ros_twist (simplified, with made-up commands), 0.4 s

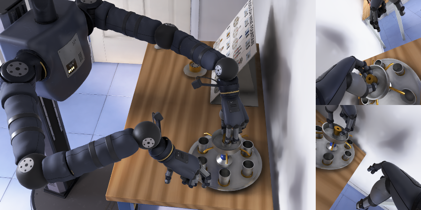R 640 -276 153, 0 -4 -100, 95 30 -1, 90, tips 15 -6 124, 23 99 126, 6 99 125, -10 40 66, -21 39 59. L 705 -49 137, 0 0 -100, -54 84 0, 24, tips 20 -26 124, 25 -66 126, 4 -63 125, -10 -43 56, -22 -42 51. Base. Camera 854 -927 1086, -30 67 -68, 93 37 -4

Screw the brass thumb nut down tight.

right_twist: {linear: {x: 0.000, y: 0.000, z: 0.000}, angular: {x: 0.00, y: 0.00, z: 0.00}}
right_gripper: {position: 0.090}
right_thumb: {thumb_x: 0.000, thumb_y: 0.000, thumb_z: 0.000}
right_index: {index_x: 0.000, index_y: 0.000, index_z: 0.000}
right_middle: {middle_x: 0.000, middle_y: 0.000, middle_z: 0.000}
right_ring: {ring_x: 0.000, ring_y: 0.000, ring_z: 0.000}
right_little: {little_x: 0.000, little_y: 0.000, little_z: 0.000}
left_twist: {linear: {x: 0.001, y: -0.001, z: 0.001}, angular: {x: 0.00, y: 0.00, z: 0.93}}
left_gripper: {position: 0.038}
left_thumb: {thumb_x: -0.009, thumb_y: 0.009, thumb_z: 0.000}
left_index: {index_x: -0.003, index_y: -0.016, index_z: -0.003}
left_middle: {middle_x: 0.005, middle_y: -0.022, middle_z: 0.000}
left_ring: {ring_x: 0.000, ring_y: 0.005, ring_z: 0.018}
left_little: {little_x: 0.000, little_y: 0.005, little_z: 0.015}
cmd_vel: {linear: {x: 0.000, y: 0.000}, angular: {z: 0.000}}
